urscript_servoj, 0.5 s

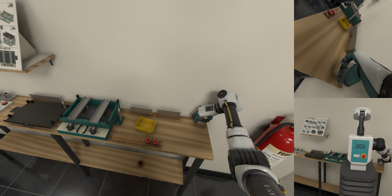R joints 41 28 58 57 -86 -87, 569 -385 32, 19 -7 -98, 33 94 0, 35, tips 15 22 124, 24 72 125, 6 72 125, -10 40 58, -21 40 53. Torso joints 391. Base. Head -5 40. Camera 84 -12 662, 75 -6 -65, -9 -100 0
servoj([0.7089, 0.4827, 1.0107, 0.9952, -1.4980, -1.5177])
rq_move(163)
set_thumb([0.015, 0.022, 0.124])
set_index([0.024, 0.072, 0.125])
set_middle([0.006, 0.072, 0.125])
set_ring([-0.010, 0.040, 0.058])
set_little([-0.021, 0.040, 0.053])
set_torso([0.391])
set_base([0.000, 0.000, 0.0000])
set_head([-0.0868, 0.6968])

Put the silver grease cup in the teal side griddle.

servoj([0.7002, 0.3886, 1.2716, 0.9500, -1.6758, -1.3806])
rq_move(202)
set_thumb([0.017, 0.043, 0.119])
set_index([0.022, 0.061, 0.123])
set_middle([0.006, 0.061, 0.122])
set_ring([-0.010, 0.042, 0.056])
set_little([-0.021, 0.041, 0.052])
set_base([0.000, 0.000, -0.0001])
set_head([-0.0887, 0.6968])
